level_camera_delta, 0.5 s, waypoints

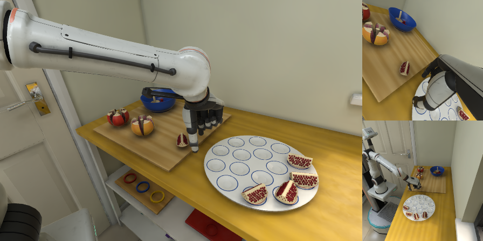R 26 360 524, 0 100 -1, 28 1 96, 48, tips 21 19 177, 21 114 178, 9 62 105, -14 57 93, -31 55 85. Base. Camera 452, -4 48 88, 100 9 0

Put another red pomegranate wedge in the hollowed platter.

R441504579500463501499t500500500i500500500m500500499r500500499l500500500 B500500500
